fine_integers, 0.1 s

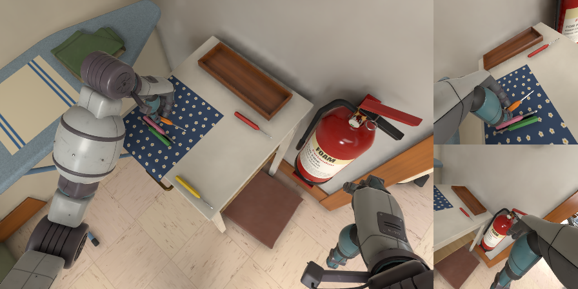R 666 -193 253, 1 0 -100, 100 0 1, 119, tips 21 -14 152, 30 130 154, 6 130 154. L 801 326 78, -25 7 -97, -95 18 25, 7, tips 22 -43 154, 29 -71 155, 5 -68 155. Base. Camera 537 -27 782, 32 21 -93, 41 -91 -6
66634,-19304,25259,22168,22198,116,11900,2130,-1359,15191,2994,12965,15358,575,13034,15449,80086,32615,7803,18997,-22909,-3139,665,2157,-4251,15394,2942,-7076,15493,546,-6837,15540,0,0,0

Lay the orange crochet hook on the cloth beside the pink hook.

66640,-19341,25239,22172,22199,104,11900,2125,-1353,15192,2996,12954,15362,572,13023,15453,80490,34346,6215,17078,-24106,-3361,0,2164,-4962,15163,2937,-6696,15376,572,-6484,15393,0,-5,-1
